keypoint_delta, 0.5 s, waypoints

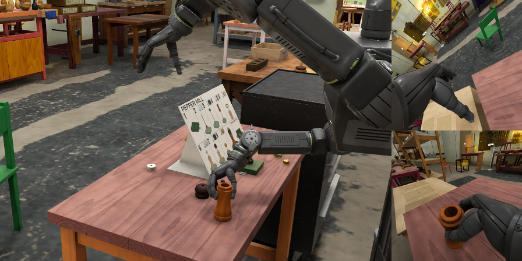R 104 617 1139, 5 71 -70, -100 0 -7, 36, tips 12 10 105, 21 59 106, 6 58 105, -8 33 51, -18 33 46. L -81 236 1097, 0 100 0, 98 0 -18, 81, tips 13 10 103, 18 -89 104, 3 -90 105, -11 -90 102, -24 -88 86. Base. Camera 690, 1 34 94, 100 -4 0

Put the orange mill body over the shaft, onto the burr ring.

R504464517487499498517499500t502520497i498488497m500492497r500500498l501501498 L500500500
